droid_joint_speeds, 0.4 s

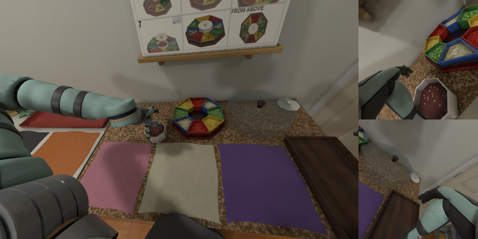R joints 68 92 -35 132 -134 94 -147, 480 -270 975, 0 0 -100, 100 0 0, 81, tips 13 -10 103, 18 89 104, 3 89 105. L joints 134 101 -134 144 -154 76 -102, 427 314 877, 0 0 -100, -94 -33 0, 81, tips 13 31 89, 18 -110 90, 3 -111 91. Torso joints 155. Base. Head 26 36. Camera 199 38 1263, 57 35 -74, 42 -90 -11

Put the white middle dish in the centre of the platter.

[0.00, 0.00, 0.00, 0.00, 0.00, 0.00, 0.00, 0.00, 0.000, 0.000, 0.000, 0.000, 0.000, 0.000, 0.000, 0.000, 0.000, -0.05, -0.02, -0.01, 0.00, -0.05, -0.02, 0.05, 0.00, 0.000, -0.027, 0.021, 0.000, 0.024, 0.018, 0.000, 0.026, 0.020, 0.000, 0.000, 0.000, 0.000, 0.00, 0.00]
